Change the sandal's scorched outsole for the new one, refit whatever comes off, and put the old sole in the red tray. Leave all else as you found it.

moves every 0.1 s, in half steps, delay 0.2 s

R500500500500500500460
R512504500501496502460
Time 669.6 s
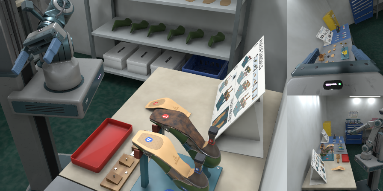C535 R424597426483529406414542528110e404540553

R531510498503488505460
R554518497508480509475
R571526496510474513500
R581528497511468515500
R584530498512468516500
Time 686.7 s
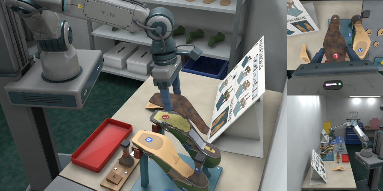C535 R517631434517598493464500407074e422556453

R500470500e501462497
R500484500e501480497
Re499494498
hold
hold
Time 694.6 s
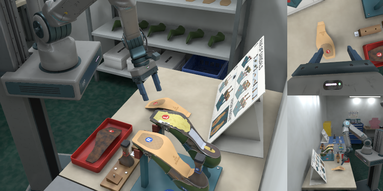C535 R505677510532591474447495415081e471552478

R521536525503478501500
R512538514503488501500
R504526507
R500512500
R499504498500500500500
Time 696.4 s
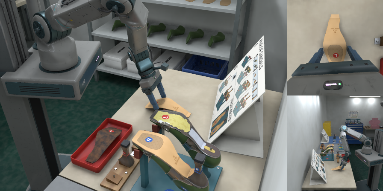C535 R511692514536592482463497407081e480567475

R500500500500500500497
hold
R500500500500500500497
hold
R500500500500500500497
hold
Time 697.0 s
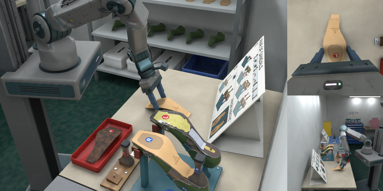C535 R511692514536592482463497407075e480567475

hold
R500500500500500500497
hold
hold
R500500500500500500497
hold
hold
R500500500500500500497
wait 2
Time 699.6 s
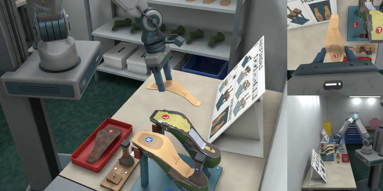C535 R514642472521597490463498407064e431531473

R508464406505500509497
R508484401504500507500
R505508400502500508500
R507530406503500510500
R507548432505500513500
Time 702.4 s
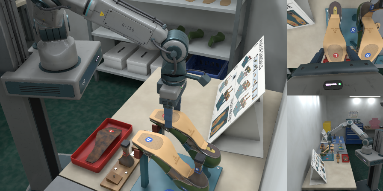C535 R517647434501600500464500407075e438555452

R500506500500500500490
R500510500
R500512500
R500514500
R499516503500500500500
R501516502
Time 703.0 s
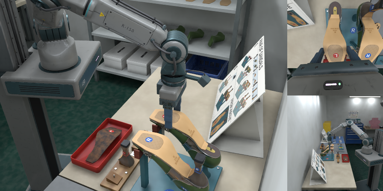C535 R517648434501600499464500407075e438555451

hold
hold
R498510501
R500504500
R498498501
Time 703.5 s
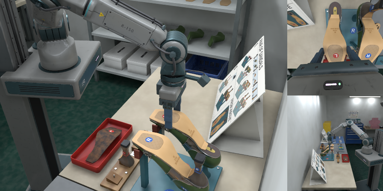C535 R517648434502600499464500407075e438555452

R501490502
hold
hold
R501490502500500500511
hold
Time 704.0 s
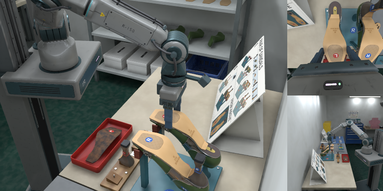C535 R517648434501600500464500407075e438555452

hold
R497500499
hold
hold
hold
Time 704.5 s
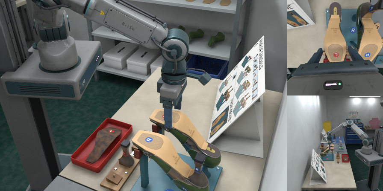C535 R517647434501600500464500407086e438554452

R496474500499500498500
R485452502498500497500
R448458506497502490500
R413482508494504485500
R394500507492506482500e389444531
R395514509493506479500e384466522
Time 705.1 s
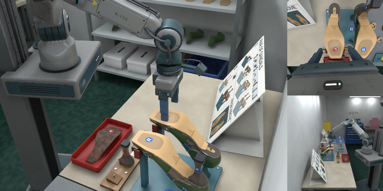C535 R510640435506600497463500407086e426544457

R405538508493506479500e400480518
R414560507493506479500e430484519
R426578508491506480500e466486517
R439586507492506482500
R464580502495504487500
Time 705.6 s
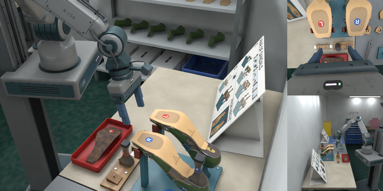C535 R484649436524596488457499410086e404538462

R486574496498502492500
R500558496
R505538497499500498500
R503520498e520510491
R502508499e510504497
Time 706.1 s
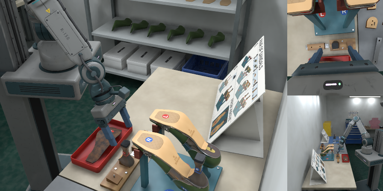C535 R478668436532593484455500411086e416539460

Re503500501
hold
hold
R505514497500500500461
R513528495
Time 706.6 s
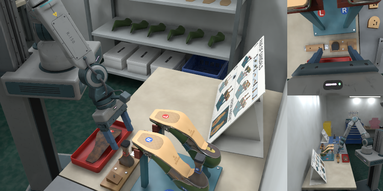C535 R478670436533593484455500411086e417540460

R516536491
R514536492
R511528496
R507518496
R503508498
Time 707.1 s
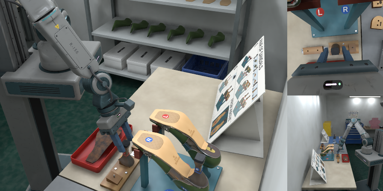C535 R482678434532593484455500411047e416550451

hold
hold
hold
R500498500500500500460
R500498500500500500460
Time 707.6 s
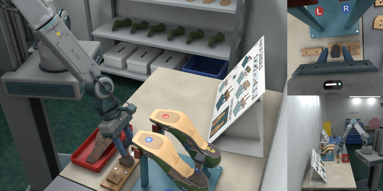C535 R482679434532593484455500411047e416551450

R500500500500500500471
hold
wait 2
R500474500
R500448500e531438554
R503434498e517438557
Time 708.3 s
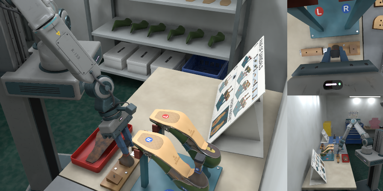C535 R482679434532593484455500411027e417549452

R508434498e476462534
R507434496
R507422496
R511404499
R512392498
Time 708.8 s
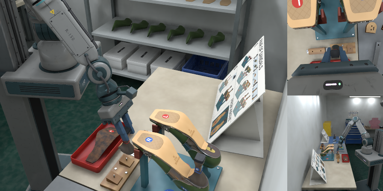C535 R483661433532593484455500411027e410538462

R514390497e434490521
R519392494e440504509
R527394491e454512496
R546404488e487510489
R565418481e525508483
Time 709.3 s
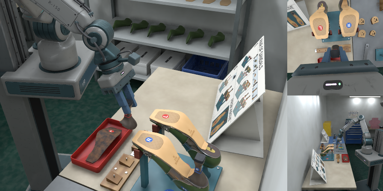C535 R487633433532593484455500411027e395536466

R587442478e558512476
R601464475e578520467
R607482474e589528463
R610494474e595534464
R610506474e599540467
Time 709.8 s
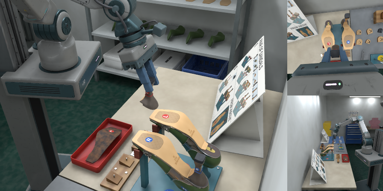C535 R508616428532593485456501410027e410541459

R610514474e600546473
R603530474497500499500e597554477
R593548477e591560478
R575572483e574560481
R550594487e555556483
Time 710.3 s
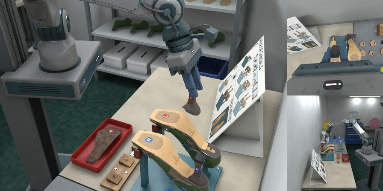C535 R536620421532593485456501410027e436554452

R528600493e536550482
R514592497e523542484
R506572499e514532488
R502546499
R500520500
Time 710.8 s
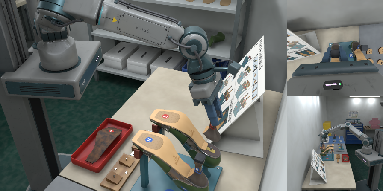C535 R547643419532593484455500411027e446567447

R497506499
hold
R500500500
hold
hold
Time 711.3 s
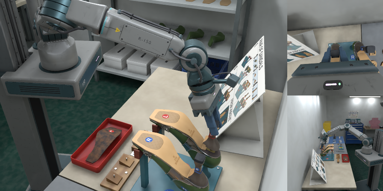C535 R547647419533593484455500411027e446568447

hold
R500510500
R500520500500498500500
R501520502
R501516502
R499512503
R498512501
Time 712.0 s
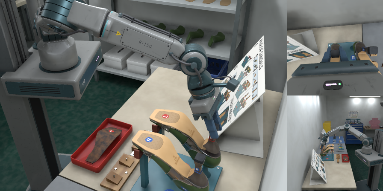C535 R547650419533593484456500410027e447569446

hold
R500502500
hold
hold
R500506500
R500510500
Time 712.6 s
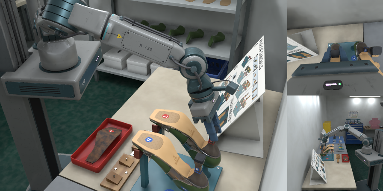C535 R547653419533593484456500410027e447570446

R500514500
R500516500
R500518500
R500520500
R500522500
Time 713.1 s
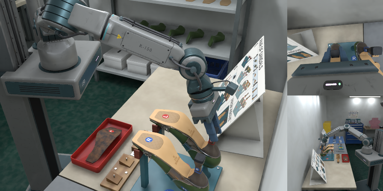C535 R547653419533593484456500410027e447570446

R500520500
R500516500
R500508500
R500502500
R500494500
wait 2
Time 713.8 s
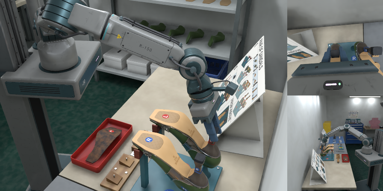C535 R547653419533593484456500410027e447570446

R500494500500500500529
hold
hold
hold
hold
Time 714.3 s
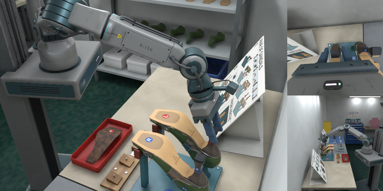C535 R547652419533593484456500410056e447570446

hold
hold
R491476505
R482448508
R472418511
R467404514499500498500e453442515
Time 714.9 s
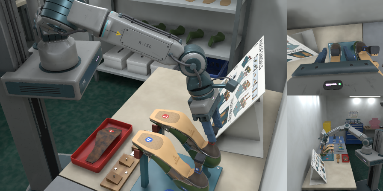C535 R545647420533593484456500410056e445566447

R466396517498500497500e449440520
R468396516498502497500e451442523
R471404514498500497500
R476418511499500498500
R483444507499500498500
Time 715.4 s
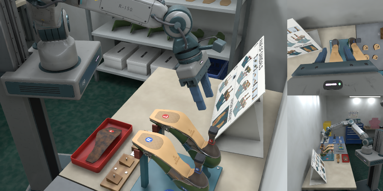C535 R537621424536592482456500410056e432550453

R490468503
R497486502
hold
R500500500
hold
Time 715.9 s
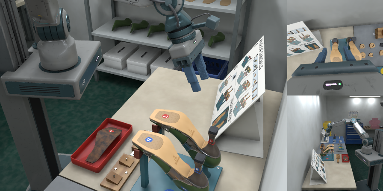C535 R534612425536591482456500410056e428546456

hold
hold
hold
hold
hold
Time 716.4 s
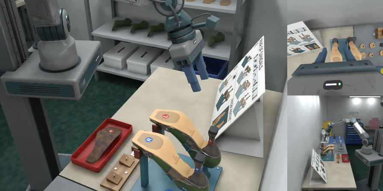C535 R534612425536591482456500410056e428546456

hold
hold
hold
hold
hold
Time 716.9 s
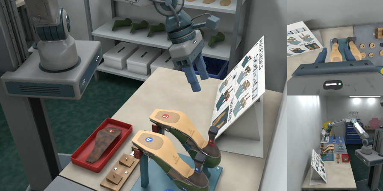C535 R534612425536591482456500410056e428546456

done
